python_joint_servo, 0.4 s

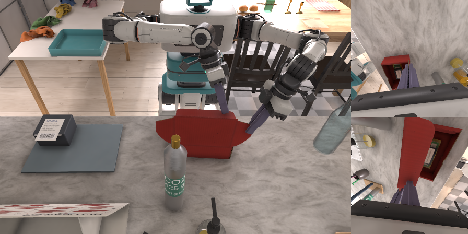R joints 112 15 -92 86 -77 71 -19, 509 63 222, 25 35 -90, -96 2 -26, 0. L joints 101 35 -88 72 -69 89 -52, 557 151 173, 1 -32 -95, 100 -2 2, 2. Torso joints 381. Base. Camera 1107 -127 776, -71 3 -70, 2 100 2
right.servo_j([1.959, 0.261, -1.603, 1.497, -1.339, 1.245, -0.338])
right.gripper.move(0.000)
left.servo_j([1.768, 0.604, -1.535, 1.255, -1.208, 1.545, -0.911])
left.gripper.move(0.002)
torso.move(0.381)
base.move(0.000, 0.000, 0.000)

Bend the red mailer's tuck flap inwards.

right.servo_j([1.974, 0.269, -1.586, 1.481, -1.311, 1.281, -0.357])
left.servo_j([1.769, 0.599, -1.536, 1.240, -1.204, 1.554, -0.908])
left.gripper.move(0.000)
